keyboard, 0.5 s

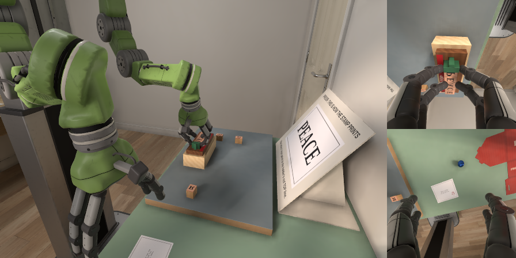R -123 288 276, 10 99 2, -55 8 -83, 126, tips 18 -74 147, 18 74 147, -18 74 147, -18 -74 147. L 11 340 684, 12 93 35, -95 1 31, 26, tips 19 21 147, 18 -22 147, -18 -14 145, -18 16 145. Base. Camera 1212, 0 40 91, 100 1 0

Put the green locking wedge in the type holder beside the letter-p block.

L> a1 f2 x15 thumb 0 -2 -1 index 0 7 -3 middle 0 5 -2 ring 0 -5 -2
